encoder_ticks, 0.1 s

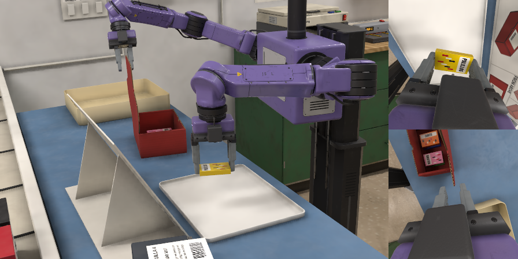R joints 112 36 84 63 -18 -113 -21, 602 -182 1110, 0 43 -91, 100 -2 -1, 29. L joints 150 75 35 96 -41 -112 131, 470 470 990, 0 1 -100, 99 -16 0, 73. Torso joints 698. Base. Camera 749 1532 1481, -20 -92 -34, -97 23 -5
3326,2459,3009,2762,1843,761,1812,29,3749,2898,2442,3136,1585,774,3544,73,698,0,0,2048

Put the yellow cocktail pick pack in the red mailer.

3326,2459,3009,2761,1843,761,1812,29,3709,2821,2476,3177,1618,831,3441,63,698,0,0,2048
